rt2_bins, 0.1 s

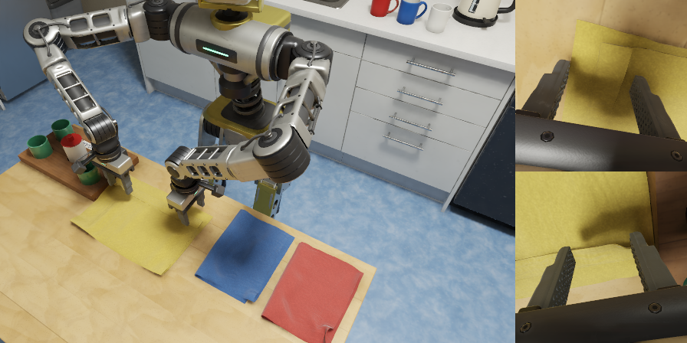R 360 -186 848, 0 0 -100, 0 -100 0, 55. L 325 43 839, -8 -5 -100, 100 0 -8, 60. Base. Camera 807 524 1691, -60 -35 -72, -51 86 1

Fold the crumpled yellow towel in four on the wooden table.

0 128 128 128 128 128 128 221 128 129 128 128 128 128 128 128 128 128
